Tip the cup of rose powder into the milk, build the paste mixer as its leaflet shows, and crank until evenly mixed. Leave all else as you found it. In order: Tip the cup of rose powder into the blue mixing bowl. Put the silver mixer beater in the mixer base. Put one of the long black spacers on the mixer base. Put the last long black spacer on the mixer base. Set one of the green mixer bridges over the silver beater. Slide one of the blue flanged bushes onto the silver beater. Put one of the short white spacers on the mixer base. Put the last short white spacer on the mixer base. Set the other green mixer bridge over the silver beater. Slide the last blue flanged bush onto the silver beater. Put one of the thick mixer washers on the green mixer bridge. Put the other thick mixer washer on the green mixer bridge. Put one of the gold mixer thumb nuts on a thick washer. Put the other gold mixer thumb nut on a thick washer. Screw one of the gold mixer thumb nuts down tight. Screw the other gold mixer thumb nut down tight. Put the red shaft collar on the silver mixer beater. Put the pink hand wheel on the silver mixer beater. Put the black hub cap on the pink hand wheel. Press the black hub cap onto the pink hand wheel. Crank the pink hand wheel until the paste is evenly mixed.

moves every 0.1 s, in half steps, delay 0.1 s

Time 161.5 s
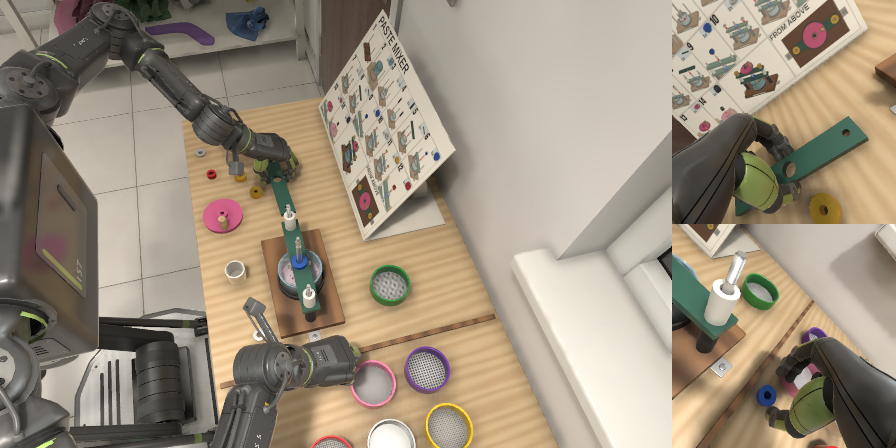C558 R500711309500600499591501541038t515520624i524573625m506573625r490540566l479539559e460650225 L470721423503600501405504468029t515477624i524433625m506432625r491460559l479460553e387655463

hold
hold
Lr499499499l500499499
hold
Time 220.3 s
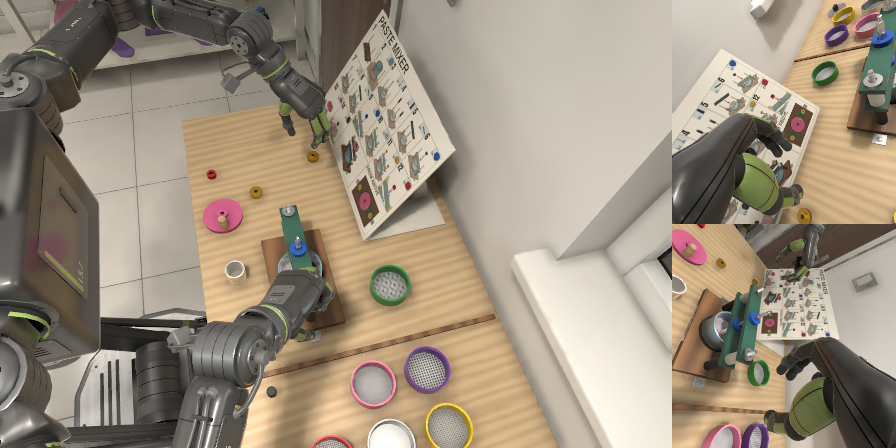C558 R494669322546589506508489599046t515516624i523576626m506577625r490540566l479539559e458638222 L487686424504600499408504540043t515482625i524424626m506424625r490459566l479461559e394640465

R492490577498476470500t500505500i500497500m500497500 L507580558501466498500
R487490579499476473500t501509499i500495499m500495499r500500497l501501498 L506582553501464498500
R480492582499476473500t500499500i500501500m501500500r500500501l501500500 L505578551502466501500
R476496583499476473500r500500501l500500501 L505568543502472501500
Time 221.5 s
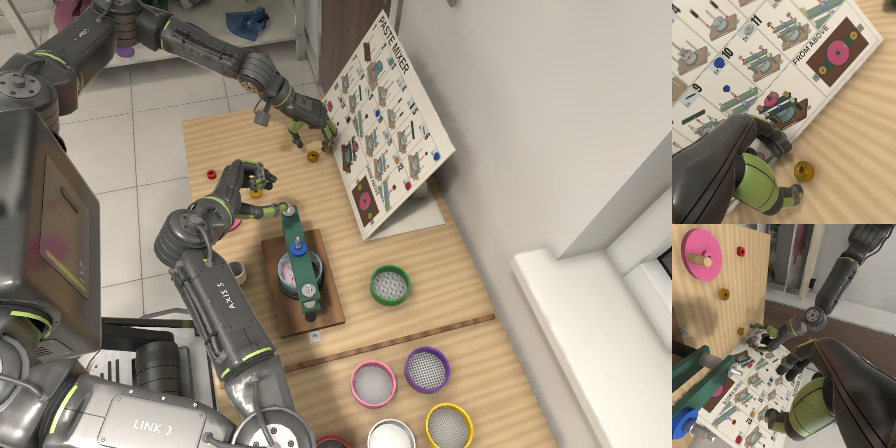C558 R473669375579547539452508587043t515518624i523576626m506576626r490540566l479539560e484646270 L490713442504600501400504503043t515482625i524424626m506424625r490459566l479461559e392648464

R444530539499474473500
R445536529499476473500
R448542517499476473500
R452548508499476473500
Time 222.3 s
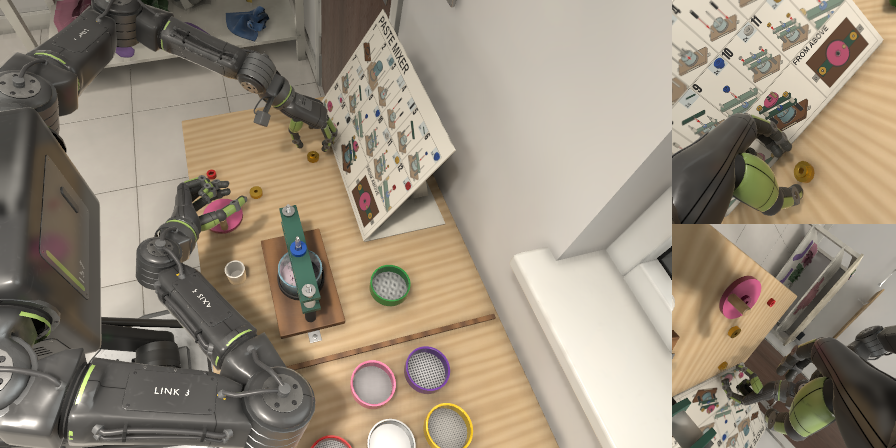C558 R451688383572515567432536564043t515518624i523576626m506576626r490540566l479539560e481662280 L490713442504600501400504504043t515482625i524424626m506424625r490459566l479461559e392648464

R478534498498486483500e495512503
R487520501501490490500e497502503
R496510501
hold
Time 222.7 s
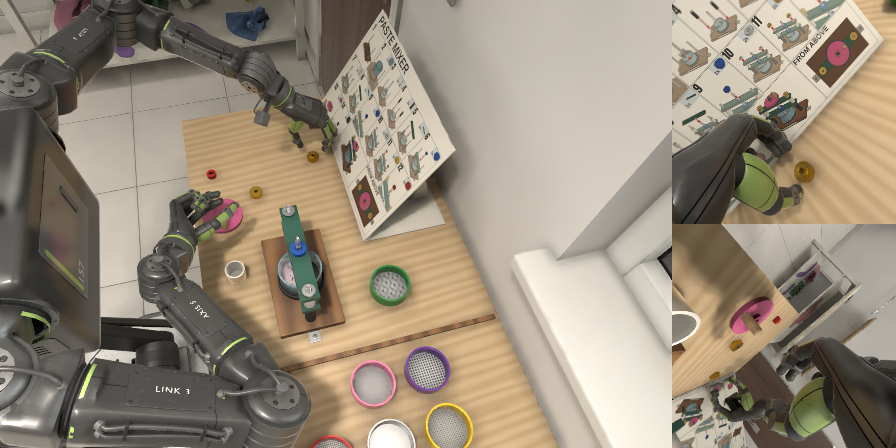C558 R448694384568509573431543559043t515518624i523576626m506576626r490540566l479539560e480664280 L490713442504600501400504504043t515482625i524424626m506424625r490459566l479461559e393648464

hold
hold
hold
hold
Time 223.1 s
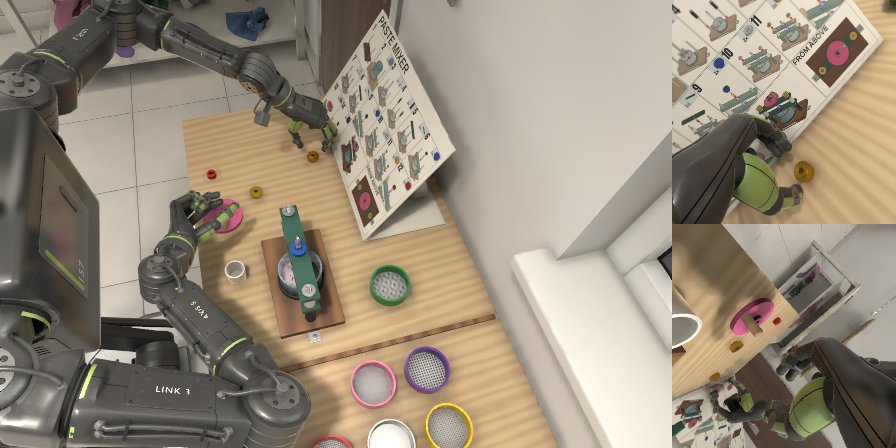C558 R448694384568509573431542559043t515518624i523576626m506576626r490540566l479539560e480664280 L490713442504600501400504504043t515482625i524424626m506424625r490459566l479461559e393648464

R499496496 L499496498
hold
hold
hold
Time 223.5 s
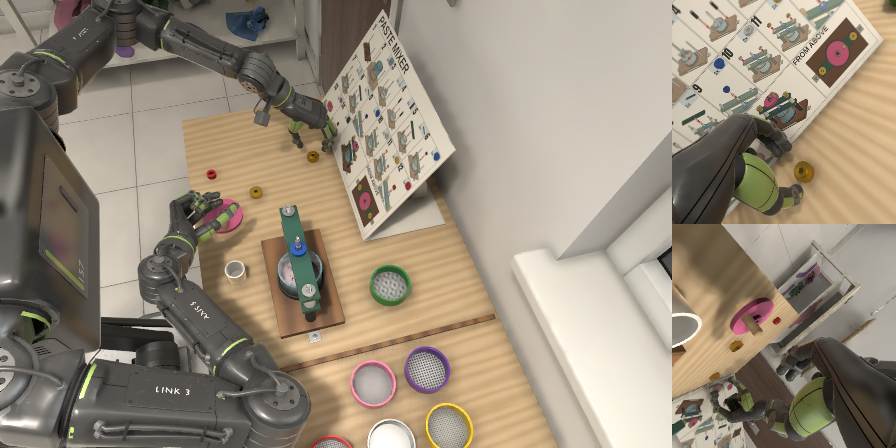C558 R448694383568509573431542559043t515518624i523576626m506576626r490540566l479539560e480664280 L490713442504600501400504504043t515482625i524424626m506424625r490459566l479461559e393648464

L499504496
L499510496
L498520493499500498500
L498526493
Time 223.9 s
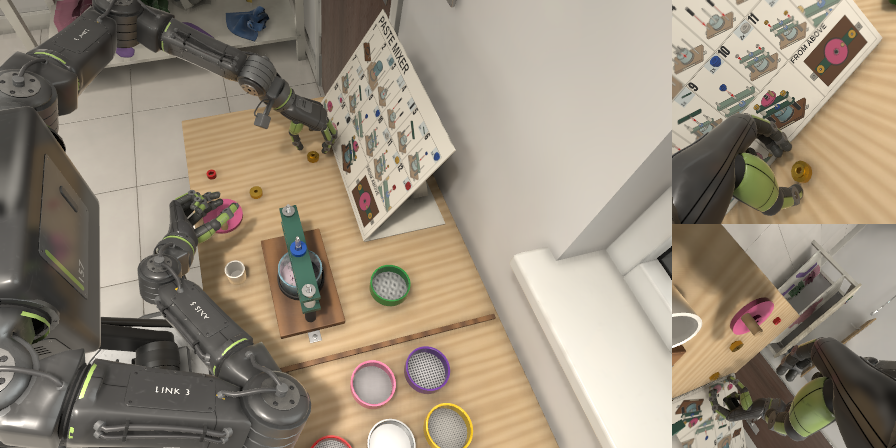C558 R448694383568509573431542559043t515518624i523576626m506576626r490540566l479539560e480664280 L490715441504600501400504503043t515482625i524424626m506424625r490459566l479461559e393649464

L497526495
L499520498
L499512498
L499506498
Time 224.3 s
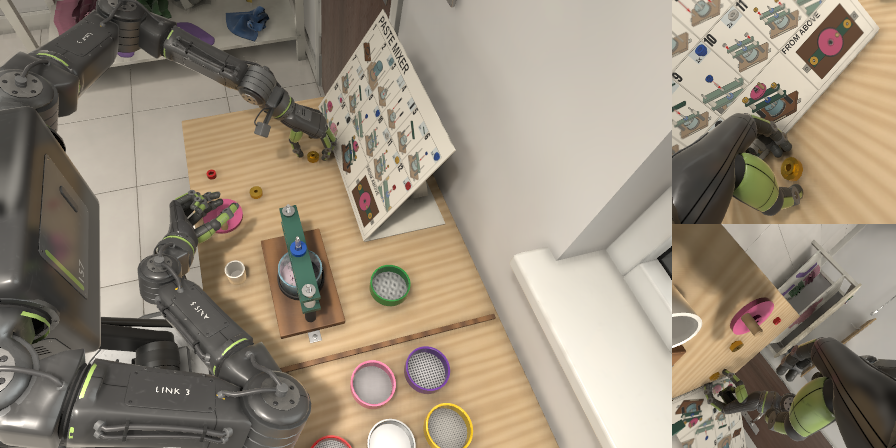C558 R448694383568509573431542559043t515518624i523576626m506576626r490540566l479539560e480664280 L490720441505600500400505503043t515482625i524424626m506424625r490459566l479461559e393651464

hold
L499500498
Lt500493500i500506500m500506500
Lt500487500i500513500m500512500
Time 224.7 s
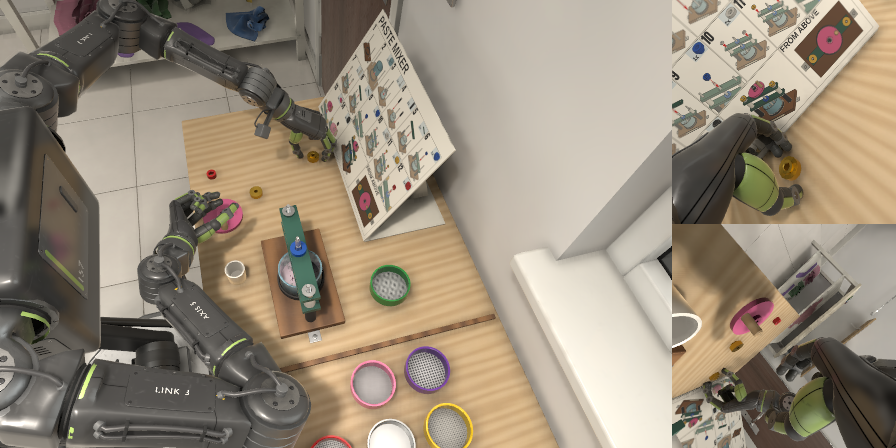C558 R448693383568509573431542559043t515518624i523576626m506576626r490540566l479539560e480664280 L490721441505600500400505503043t515482625i524425626m506424625r490459566l479461559e393651464

Lt500487500i500512500m500512500
Lt501495499i500502499m500502499r500500499
Lt501493498i499501499m500501499r500500498l500500498
Lt501487496i499504498m500503497r500500497
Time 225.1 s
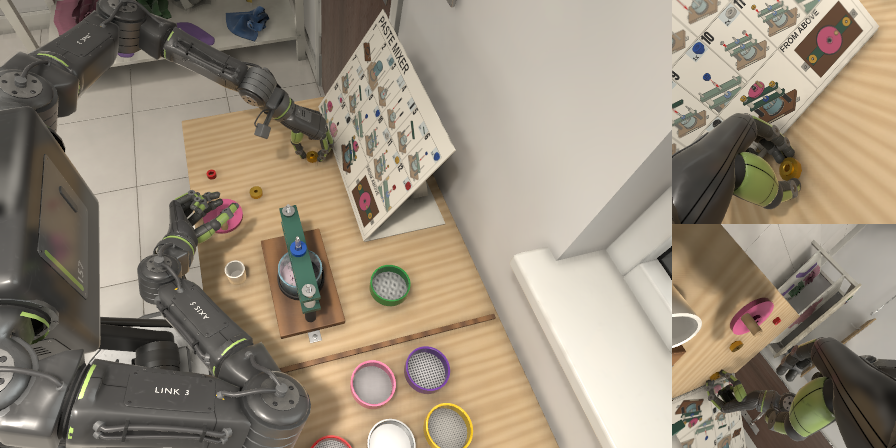C558 R448694383568509573431542559043t515518624i523576626m506576626r490540566l479539560e480664280 L490721441505600500400505503026t515474624i524433625m506433625r490459565l479461559e393651464

Lm500505498r500500497l501500497
Lt501487497i499508498m500507498r500500497
Lt501488497r500500497l501499498
Lr500500497l501499498
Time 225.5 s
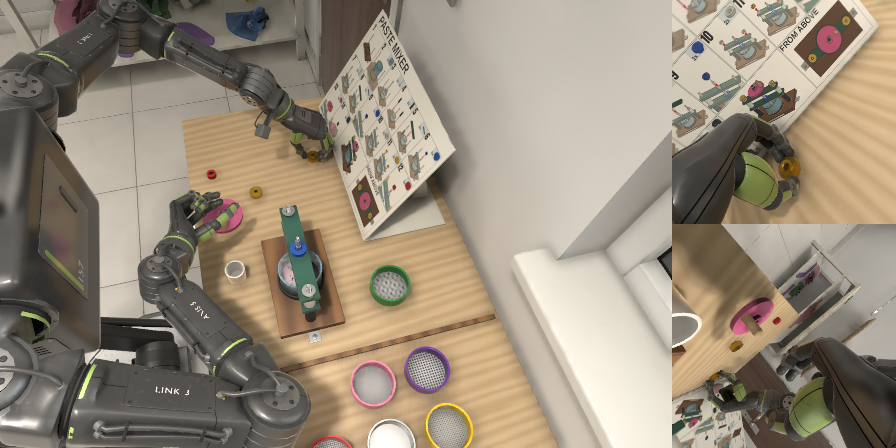C558 R448694383568509573431542559043t515518624i523576626m506576626r490540566l479539560e480664280 L490721441505600500400505503023t515472624i524434625m507433625r490460562l479460556e393651464

Lt501490498i499505499m499505499l500500498
L499496498t501487497i499506499m499506498r500499497l500500498
L499492498l500500498
L499484498499498502500t501490498i499506499r500499497l500499498
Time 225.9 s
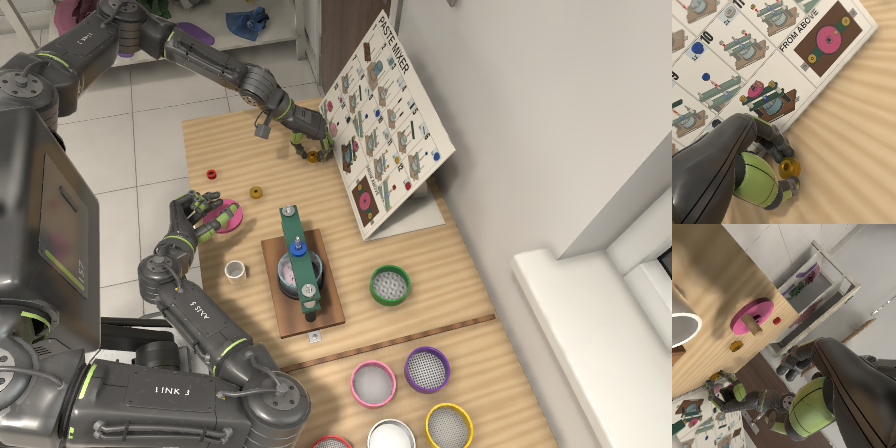C558 R448694383568509573431542559043t515518624i523576626m506576626r490540566l479539560e480664280 L489721441505600500400505504023t515472624i524434625m506433625r490459559l479460553e393651464

L496474493494498507500t500492498i499505498m500505498r500499498l500499498
L491470485489500511500i499504499e508480502
L489472480485498519500m500504499r500499499l500499499
L486476476479498523500i500504499
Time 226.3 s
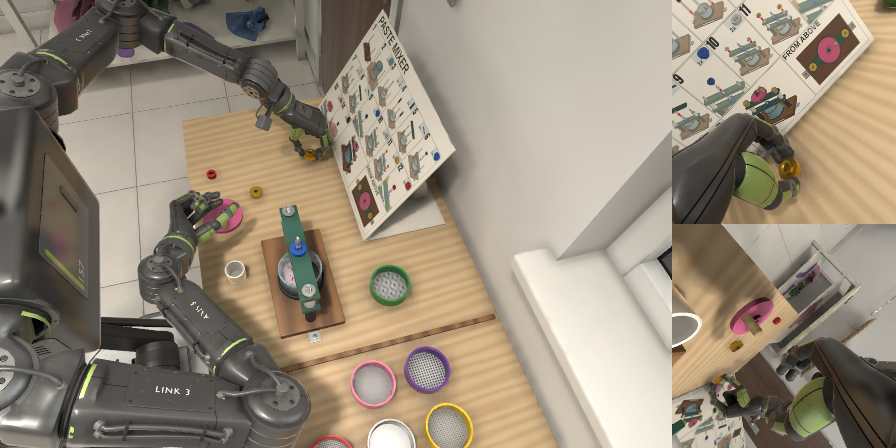C558 R448693383568509573431542559043t515518624i523576626m506576626r490540566l479539560e480664280 L488716438498600494400498503024t515473624i523434625m506434625r490458556l478459551e394649464

L483478471476498527500
L483480471476498527500
L483480471476498527500
L483480471476498527500
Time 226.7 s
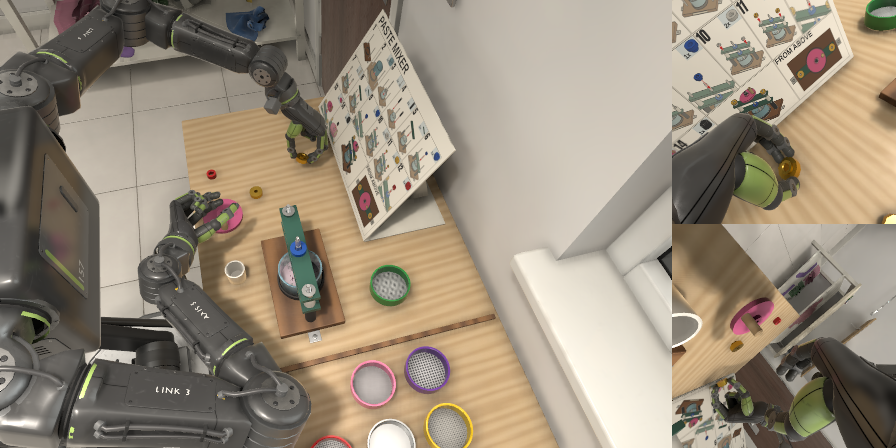C558 R448694383568509573431542559043t515518624i523576626m506576626r490540566l479539560e480664280 L484712432479595477402479503024t514473624i524434625m506433625r490458556l478458551e397647463

L483480471476498529500
L482482473476498529500
L483482471476498527500
L481484470476498527500
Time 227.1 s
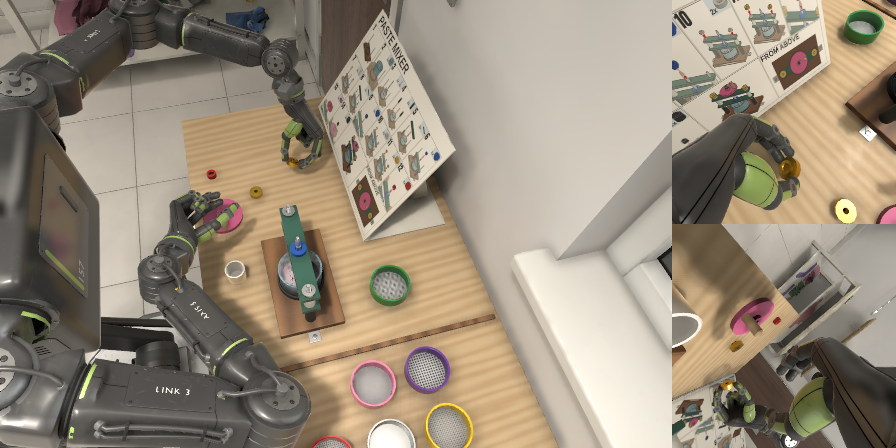C558 R448694383568509573431542559043t515518624i523576626m506576626r490540566l479539560e480664280 L479708425460582459409459507024t514472624i524434625m506433625r490457556l478458551e402648462

L481484470476498527500
L481484472476498527500
L481484470476498529500
L481484470476498529500
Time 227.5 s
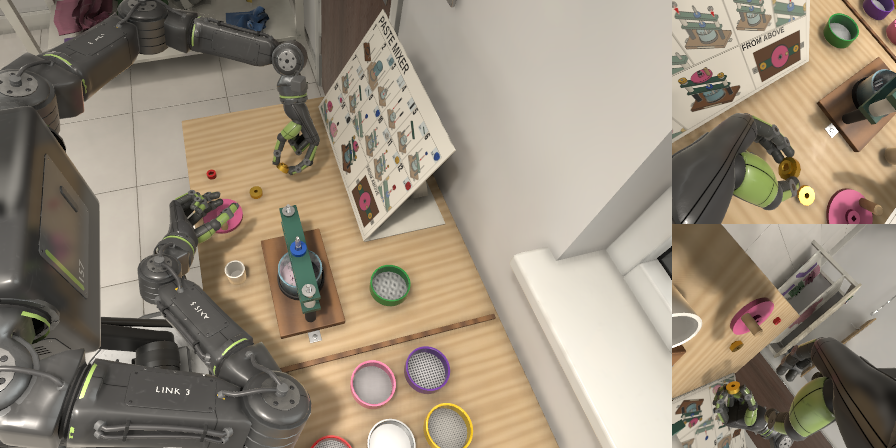C558 R448694383568509573431542559043t515518624i523576626m506576626r490540566l479539560e480664280 L475704419446563445419443515024t514472624i524434625m506433625r490457556l478458551e406649460

L481484470476498527500e521506491
L479484470476498527500
L480484468476498527500
L479486470476498527500
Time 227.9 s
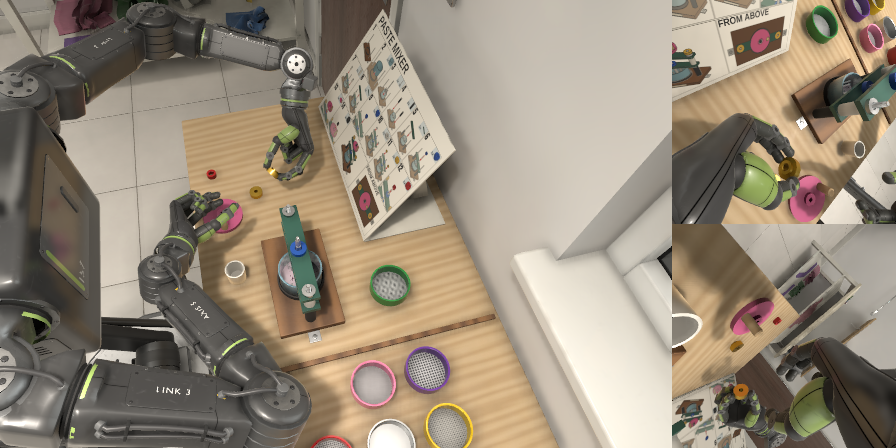C558 R448694383568509573431542559043t515518624i523576626m506576626r490540566l479539560e480664280 L470700411435536433434430527024t514472624i524435625m506433625r490457556l478458551e410652458

L479486470476498527500
L480484468476498527500
L480486468476498527500
L479486470479498523500
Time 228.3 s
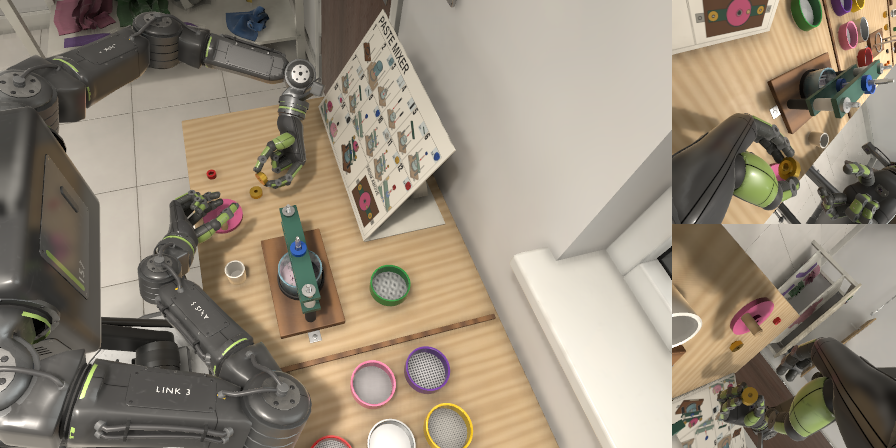C558 R448694383568509573431542559043t515518624i523576626m506576626r490540566l479539560e480664280 L465696404431509428448424540024t514472624i524435625m506433625r490457556l478458551e412656456

L477488469485498519500
L478492473491498512500
L484496481495500505500
L491496487
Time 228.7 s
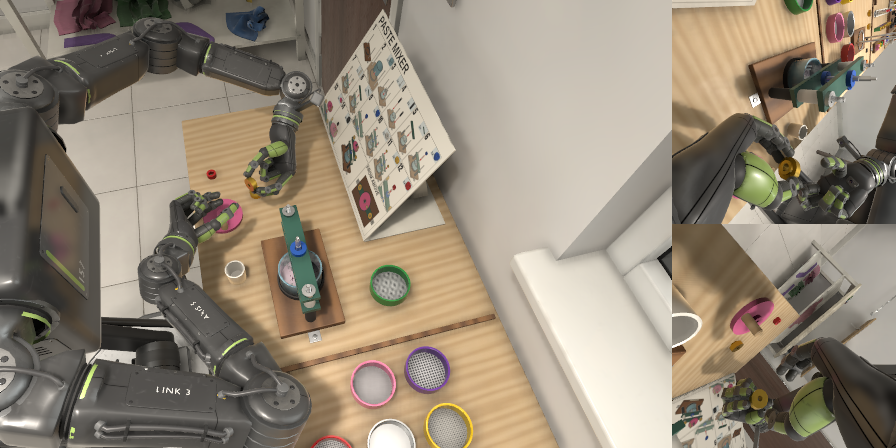C558 R448694383568509573431542559043t515518624i523576626m506576626r490540566l479539560e480664280 L461694399432496427456423546024t514472624i524435625m506433625r490457556l478458551e410658456

L494496492500500500500
L497498497
hold
hold
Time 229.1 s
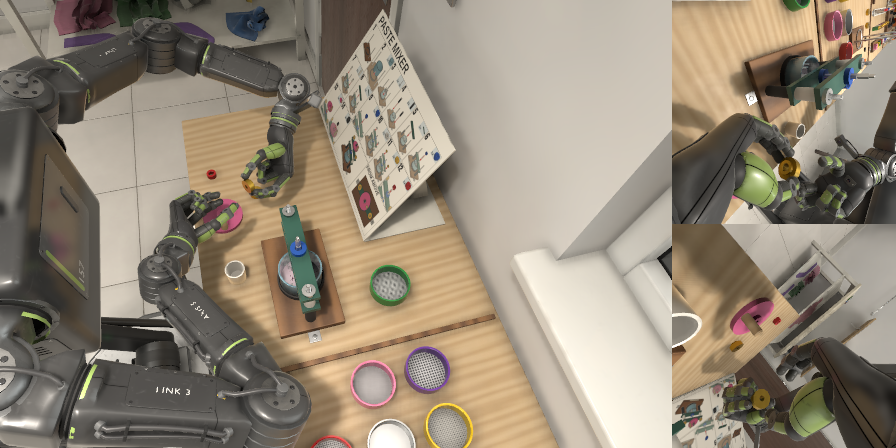C558 R448694383568509573431542559043t515518624i523576626m506576626r490540566l479539560e480664280 L461694398432496427456423546024t514472624i524435625m506433625r490457556l478458551e410659457

R503498503
R510498509498500499500
R518500519
R524500527
